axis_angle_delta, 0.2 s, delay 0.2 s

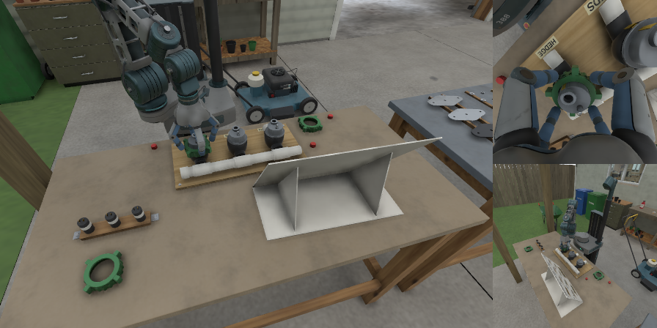R 356 6 95, 0 0 -100, 99 11 0, 84, tips 0 -52 157, 49 0 157, 0 51 158, -55 0 158. Base. Camera 1021 -12 647, -67 19 -72, 28 96 -1

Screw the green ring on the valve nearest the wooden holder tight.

position: 0.0 0.1 1.1; rotation: 0.00 0.00 1.00 39.6; gripper: 9.4; thumb: 0.0 -0.3 0.0; index: 0.7 0.0 0.0; middle: 0.0 0.5 0.0; ring: -0.2 0.0 0.0
base: 0.0 0.0 0.0
